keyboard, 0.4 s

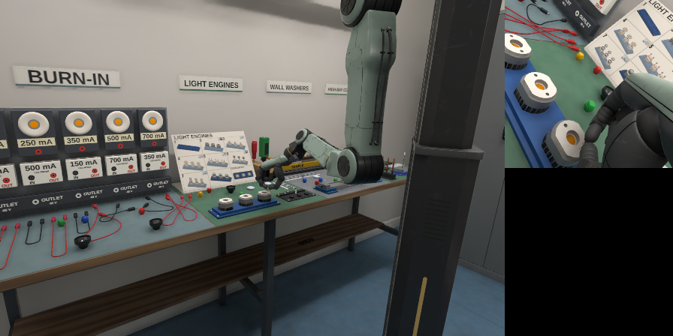R 72 371 1132, -9 99 5, -89 -10 45, 0, tips 22 45 129, 25 66 131, 8 53 81, -13 50 72. Base. Camera 1233, 0 24 97, 100 -2 0

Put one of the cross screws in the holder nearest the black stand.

> f4 thumb 0 -4 1 index -1 5 2 ring 0 0 -1
